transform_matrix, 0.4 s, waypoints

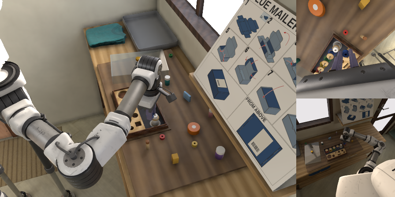R 677 84 124, 0 0 -100, -36 -93 -1, 20. Base. Camera 700 -580 877, -3 70 -71, 100 2 -3
matrix: 0.933 -0.360 0.003 0.677 -0.360 -0.933 0.005 0.084 0.001 -0.005 -1.000 0.124; gripper: 0.020
base: 0.000 0.000 0.000

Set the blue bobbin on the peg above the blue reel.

matrix: 0.933 -0.361 0.004 0.674 -0.361 -0.933 0.008 0.159 0.001 -0.009 -1.000 0.105; gripper: 0.015
